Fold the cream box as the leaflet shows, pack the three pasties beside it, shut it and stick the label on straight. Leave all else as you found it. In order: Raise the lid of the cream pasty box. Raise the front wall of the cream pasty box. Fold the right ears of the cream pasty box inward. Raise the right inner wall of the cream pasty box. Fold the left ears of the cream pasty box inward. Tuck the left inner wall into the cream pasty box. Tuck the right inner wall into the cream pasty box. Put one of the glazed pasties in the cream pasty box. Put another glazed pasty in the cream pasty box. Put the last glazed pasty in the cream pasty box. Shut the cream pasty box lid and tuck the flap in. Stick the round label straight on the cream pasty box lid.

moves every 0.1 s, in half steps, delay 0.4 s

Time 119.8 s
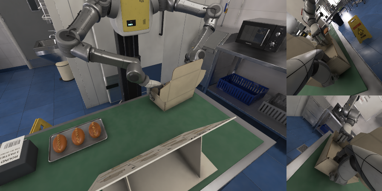C538 R515628404515598488590492543022t516534633i524570634m506572635r489571631e407548413 L566633435506598482580506560004t517459632i524440634m506438635r490436630e620533518

Rt498508498i500495499m500497499r500497499 Lt494466482
Rt497509498i499495499m500496500r500496499 Lt494466482
Rt497510497m500497500r500496499 Lt494465482r499505498
Rt497511497i499495499m500497500 Lt494465482
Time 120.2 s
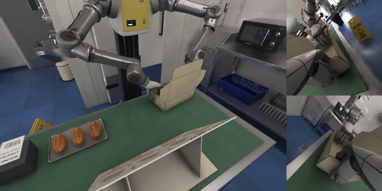C538 R515630403513598487590494543013t517538632i524566634m506569634r489569630e407548413 L566633435506598482580506560004t517459632i524440634m506438635r490437630e620533518

Rt497513496i500494499m500496499r500496499 Lt494465482
Rt497514495i500494498 Lt494465482i498517492r500506498
Rt497516494i499493497m500495498 Lt494465482
Rt497518493i499492497m500495498r500496499 Lt494465482
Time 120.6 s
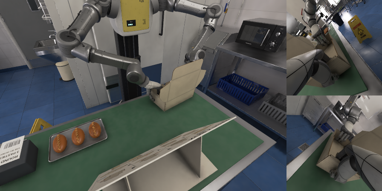C538 R514630403512598487590494543007t517540632i524562634m506565634r489567630e407548413 L566633435506598483580505560004t517459632i524440634m506438635r490437630e620533518

Rt497519493m500494498 L499502502t494465482i496515493
Rt497519492 Lt494465482
Rt497521492i499491497m499494498r500495499 Lt494465482
Rt497522491i498490496m499493497 Lt494466482i497517492
Rt497523490 Lt494466482
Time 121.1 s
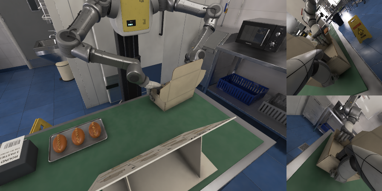C538 R514630403512598487590494543005t517541632i524560634m507563634r488566630e407548413 L566633435506598482580506560003t517459632i526440634m507438635r489437630e620533518

R500502502t497525490i498489496m500492497r501494498 Lt494466482
R500506502t496523490i499490496 Lt494466482i497516493
R500510502t495520492i499492497m500493497 Lt494466482
R499514502t495518493i499493498m500494497r500495499 Lt494466482
R499516502t494517493i499494498 Lt494466482
R499520502t493516494i500495498m500495498r500496499 Lt494466482
Rt493515494r500495499 Lt494466482
Rt493515495i500496499 Lt494466482
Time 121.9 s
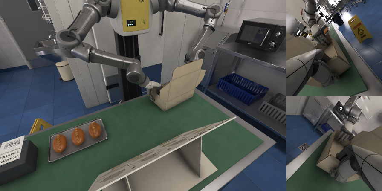C538 R515630403513598487590494543005t517541633i524560634m506563634r489565630e407548413 L566633435506598482580506560003t517459632i526440634m506438635r489436630e620533518

Rt493515495i499497499 Lt494466482
Rt493515495 Lt494466482
Rt493515495 Lt494466482
R499510502t493515495i500497499 Lt494466482
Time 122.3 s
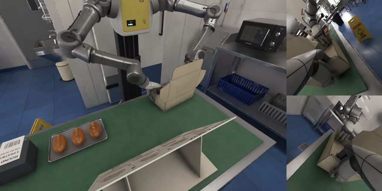C538 R515631403513598487590494543005t517540633i525560634m507562634r489565631e408549413 L566633435506598482580506560003t517459632i526440634m506438635r489436630e620533518

Rt493514495 Lt494466482
Rt493515494 Lt494466482
Rt493513495i500498499m499496498 Lt494466482
R499510502t494510497i500500501m500497499 Lt494466482
R499514502t495509497i500501500r500496499 Lt494466482
R499516502t495507498i500501500m500498499 Lt494466482
R499512502t495507498 Lt494466482
R499508502t496506498i499497499m500499499r500497499 Lt494466482
Rt496506498m500499500 Lt494466482
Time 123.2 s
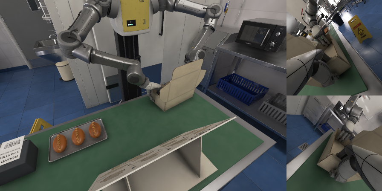C538 R515632403513598487590494543006t517539633i525561635m507562633r489564631e408549414 L566633435506598482580506560003t517459632i526440634m506438635r489436630e620533518

Rt496506498i499498499 Lt494466482
Rt496505498i500499500 Lt494466482
Rt496505499 Lt494466482
Rt496505499 Lt494466483
Rt497505499i500501500m500499500r500499500 Lt494466483
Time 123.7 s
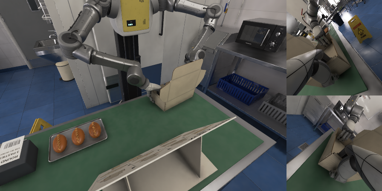C538 R515634403513598487590494543007t517539633i524560634m507563634r489564631e408550414 L566633435506598482580506560003t517459632i526440634m506438635r489436630e620533518

R496500501t497504499m500500501 Lt494466483
R496492501t497503499i500502501 Lt494466482
R498486500t497502499 Lt494466482
R500482502t498501500i500499500 Lt494466483
R499480502t498501500 Lt494466483r500506497
R498480500t498501500r500497499 Lt494466483
R498486500t498502500 Lt494465483
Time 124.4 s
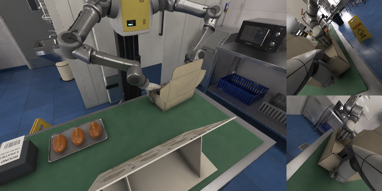C538 R514633403513598487590494543008t517539634i524562635m507564635r489566632e408550414 L566633435506598482580506560003t517459632i526440634m506438635r489437630e620533518

R498492500t498502499 Lt494465482r500505498
Rt498502499 Lt494465482
Rt498502499r500498499 Lt494465482
Rt498503499i500498500m500498499r500495498 Lt494465482
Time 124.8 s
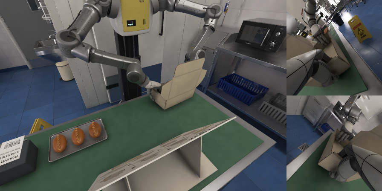C538 R515629403513598487590494543009t517538634i525561635m507564635r489566632e407548413 L566633435506598482580506560004t517459633i526440634m506438635r489437629e620533518

Rt499515495i499492497m499495498r500494498 Lt494465482
Rt501528488i498484494m499490496r500492497 Lt494465482
Rt503538481i497479490m499487494r500490496 Lt494465482
Rt502537481 Lt494465482
Rt502536481i498480490 Lt494465482
Rt502537481i503479490 Lt494465482
Rt501537481m500488494 Lt494465482
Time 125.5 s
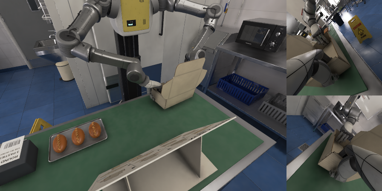C538 R515629403513598487590494543005t517540633i525560634m506563635r489566632e407548413 L566633435506598482580506560003t517459633i526440634m506438635r489437629e620533518

Rt501536481i500479490 Lt494465482
Rt501536481 Lt494465482
Rt500536481 Lt494465482
Rt500536481i497481491 Lt494465482
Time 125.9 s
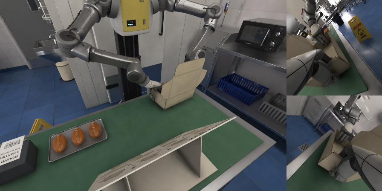C538 R515629403512598487590494543004t517541633i521560634m506562635r489565631e407548413 L566633435506598482580506560003t517459633i526440634m506438635r489437629e620533518

R498502500t500536481 Lt494465482
R498508500t500536481i495483492m499487493 Lt494465482
R498512500t500536481i491485493 Lt494465482
R499514502t500536481 Lt494465482
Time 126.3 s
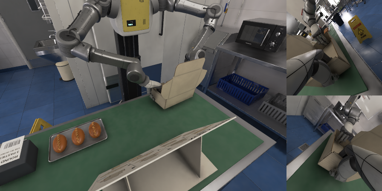C538 R515629403512598487590494543004t517541633i525559634m507562635r490565631e407548413 L566633435506598482580506560003t517459633i526440634m506438635r489437629e620533518

R499514502t499536481i495482491 Lt494465482
R500512502t499536481i497481490 Lt494465482
R500508502t499536481i495482491r499492497 Lt494465482
Rt499536481i494483492 Lt494466482i496517492
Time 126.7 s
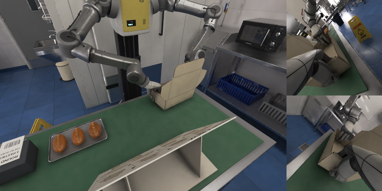C538 R514631403512598487590494543004t517541633i527559634m507562635r489565631e407548413 L565633435506598482580506560003t517459633i526440634m506438635r489437629e620533518

Rt499536481i500480491 Lt494466482
Rt499537481i502479490 Lt494466482
Rt498536481i500480490 Lt494466482
Rt498536481 Lt494466482
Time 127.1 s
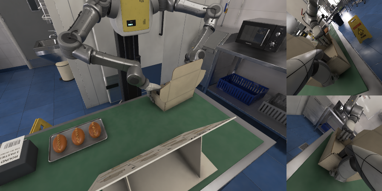C538 R514633403513598487590494543004t517540633i521559634m507562634r489564631e408550414 L565633435506598482580506560003t517458633i526440634m507438635r489436630e620533518

Rt498536481i499481491 Lt494466482
Rt497536481i498482492 Lt494466482
Rt499531486i500484493m499489495r501494498 Lt494466482
Rt498514495i501492497m500495498r500497499 Lt494466482
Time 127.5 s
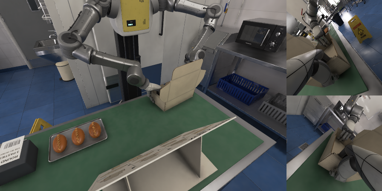C538 R514633403513598487590494543004t517540633i523559634m507562634r488564631e408550414 L565633435506598482580506560003t517458633i526440634m507438635r489436630e620533518

Rt500499500i495501500m500501500r499500500 Lt494466482
Ri497501500r499501500 Lt494466482
Ri499501500m500501500r500501500 Lt494466482
Rt500500499i499501500m500501500r500501500 Lt494466482
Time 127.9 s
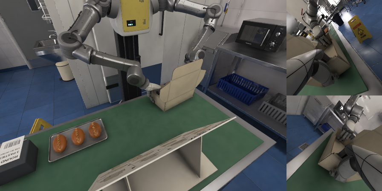C538 R515633403513598487590494543003t517540633i529558634m507561634r489564631e408550414 L565633435506598482580506560003t517458633i526440634m507438635r489436630e620533518

Rt500499500i499502500m500502500r500502500 Lt494466482r500505498
Rt500498500i499503500m500503500r500503500 Lt494466482
Rt500498500m500502500 Lt494466482
R500500502t500499500i499502500 Lt494466482
Ri500501499 Lt494466482
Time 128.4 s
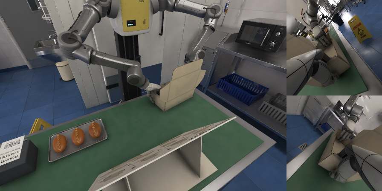C538 R514633403513598487590494543008t516538634i524561635m507564634r488566631e408550414 L565633435506598482580506560003t517458633i526440634m507438635r489436630e620533518

Rr500499500 Lt494466482
R500500502500498500500r500498500 Lt494466482
R500494502 Lt494466482
R499484502i500499500m500499499 Lt494466482
